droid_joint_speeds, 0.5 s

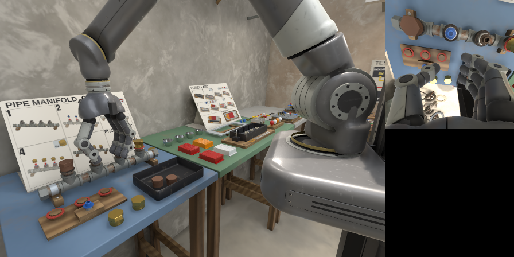R joints -24 29 -10 100 -11 61 94, 589 152 976, 0 0 -100, -15 -99 0, 46, tips 0 -35 176, 30 34 178, 0 34 178, -30 34 178. Torso joints 758. Base. Camera 119 510 1199, 45 -85 -27, -88 -47 -1

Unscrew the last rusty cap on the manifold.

[-0.26, 0.42, -0.34, -0.79, 0.11, 0.53, 1.45, 0.70, 0.000, 0.000, 0.000, 0.000, 0.000, 0.000, 0.000, 0.000, 0.000, 0.000, 0.000, 0.000, 0.000, 0.000, 0.000, 0.000]
